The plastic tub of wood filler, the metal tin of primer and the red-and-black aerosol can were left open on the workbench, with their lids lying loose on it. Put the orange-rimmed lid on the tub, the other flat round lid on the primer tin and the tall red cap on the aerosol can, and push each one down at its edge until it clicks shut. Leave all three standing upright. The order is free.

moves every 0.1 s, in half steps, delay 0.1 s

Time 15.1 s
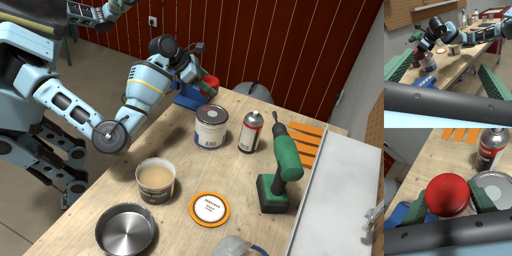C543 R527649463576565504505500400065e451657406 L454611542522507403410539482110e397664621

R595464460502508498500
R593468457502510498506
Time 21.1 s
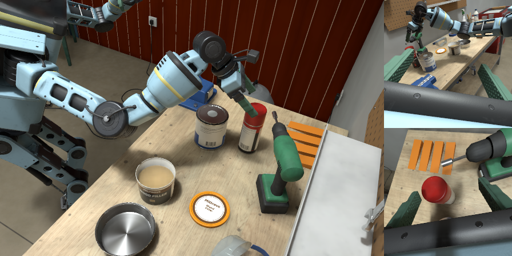C543 R549637423563577495489502401106e455638404 L454611542522507403410539482110e397664621

R446556430505510532500
R444558428504508530500
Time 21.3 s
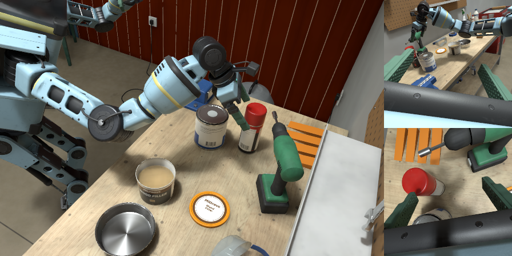C543 R543642415554584495485503401110e453638400 L454611542522507403410539482110e397664621

R444560426506508532500e476512470
R444562426507508534500
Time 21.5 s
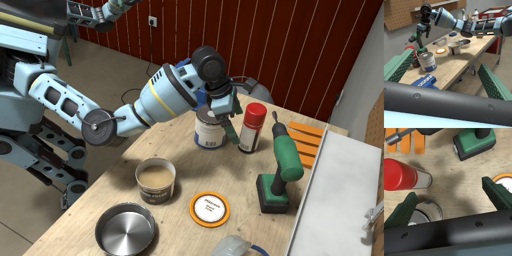C543 R537648407544590495481503402110e450639396 L454611542522507403410539482110e397664621

R446564430504508530500
R447562432504508526500
